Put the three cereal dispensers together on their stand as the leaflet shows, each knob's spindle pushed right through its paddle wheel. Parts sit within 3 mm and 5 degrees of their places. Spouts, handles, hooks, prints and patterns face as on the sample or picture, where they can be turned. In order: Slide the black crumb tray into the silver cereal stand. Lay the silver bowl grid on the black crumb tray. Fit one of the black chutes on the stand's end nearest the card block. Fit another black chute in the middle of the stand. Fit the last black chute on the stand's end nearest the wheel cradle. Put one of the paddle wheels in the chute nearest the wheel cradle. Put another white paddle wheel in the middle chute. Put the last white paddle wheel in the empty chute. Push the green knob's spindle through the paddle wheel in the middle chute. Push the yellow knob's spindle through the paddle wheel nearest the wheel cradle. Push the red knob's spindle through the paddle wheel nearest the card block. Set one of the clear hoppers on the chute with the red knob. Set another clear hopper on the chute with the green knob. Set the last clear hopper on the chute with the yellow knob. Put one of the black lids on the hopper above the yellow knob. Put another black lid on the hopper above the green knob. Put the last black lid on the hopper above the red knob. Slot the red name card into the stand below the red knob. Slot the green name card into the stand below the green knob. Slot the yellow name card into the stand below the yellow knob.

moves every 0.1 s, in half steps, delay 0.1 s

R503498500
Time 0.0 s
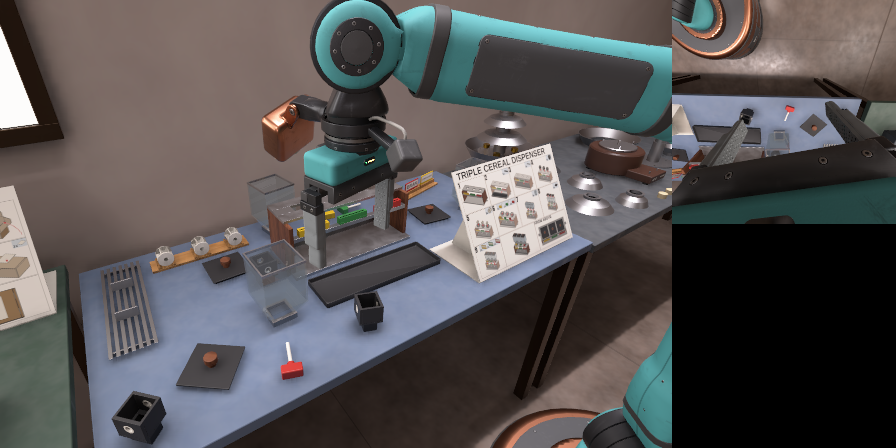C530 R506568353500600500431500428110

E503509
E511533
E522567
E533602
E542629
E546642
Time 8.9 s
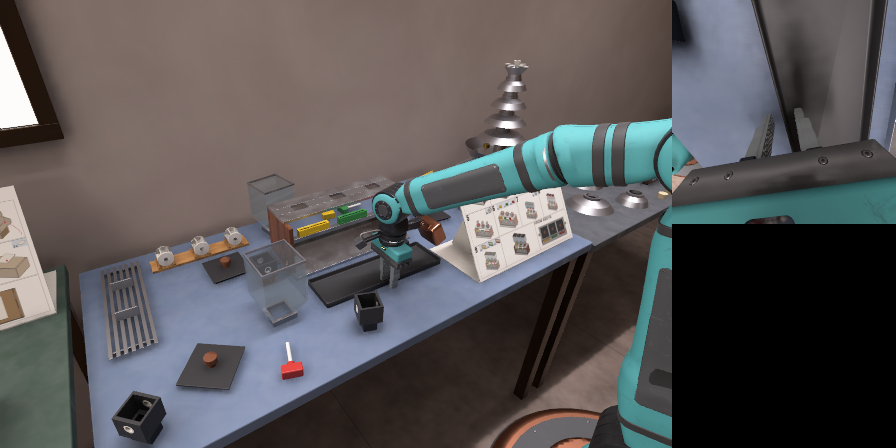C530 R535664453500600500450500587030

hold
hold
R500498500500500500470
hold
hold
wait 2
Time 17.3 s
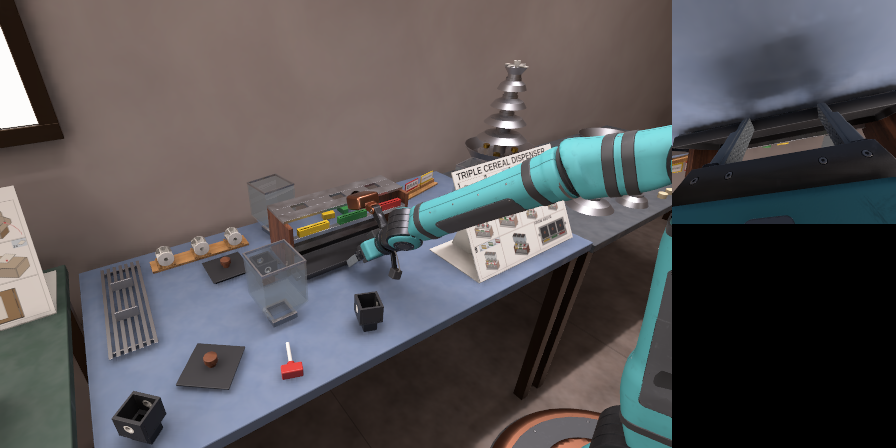C530 R519661479464574557415500447090

R474498541
R479496534
R485498524
R492496516
hold
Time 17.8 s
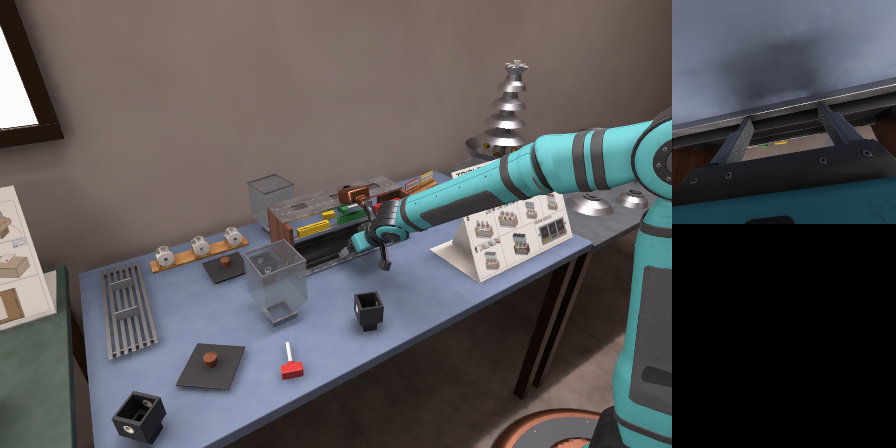C530 R514661487464574556415500447090

hold
hold
hold
R504496493
R508492486
R517480473
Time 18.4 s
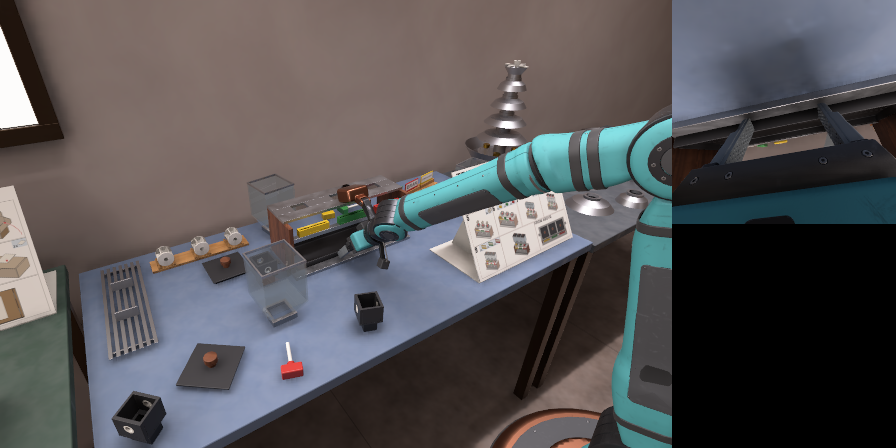C530 R513661488464574557415500447090

R523464463
R529442454
R527420453
R526398459
R519380470
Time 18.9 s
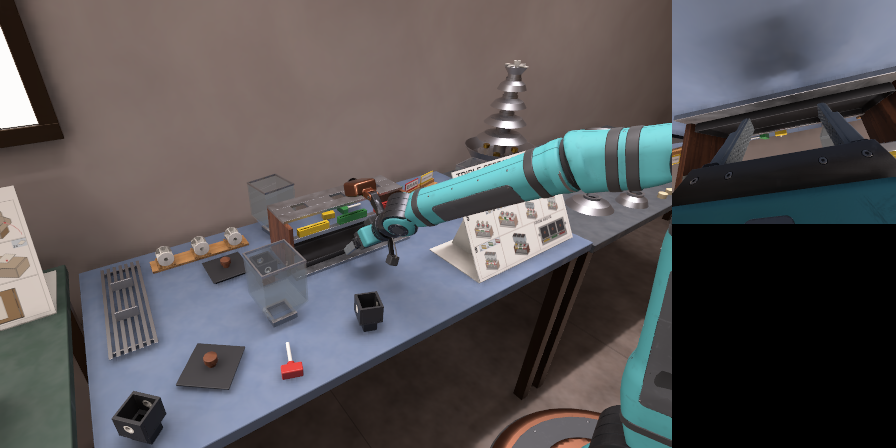C530 R518651480464574557415500447090

R511364483
R505356492
R502362497
R501374498
R501402498
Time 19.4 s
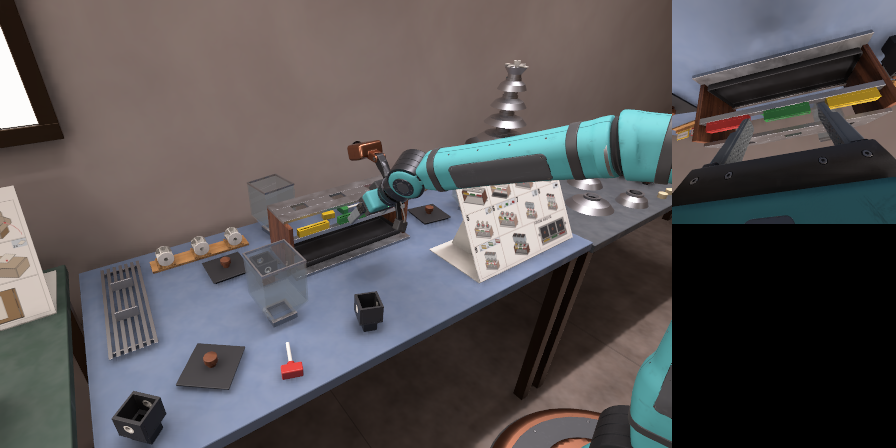C530 R520624477464574557415500447090

R500430500
R503460499
hold
hold
hold
